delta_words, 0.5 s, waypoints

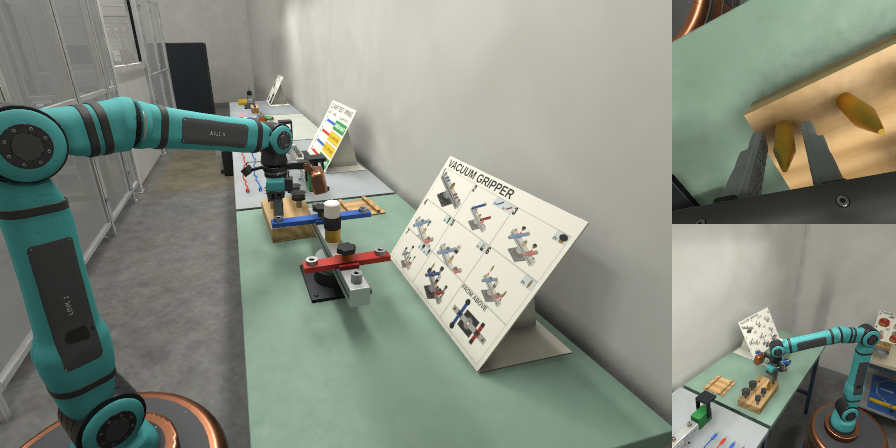R -173 441 1048, 0 100 0, -7 0 100, 34. Camera 513, -1 41 91, 100 2 0

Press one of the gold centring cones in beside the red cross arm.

R down 9 away 1 close 34
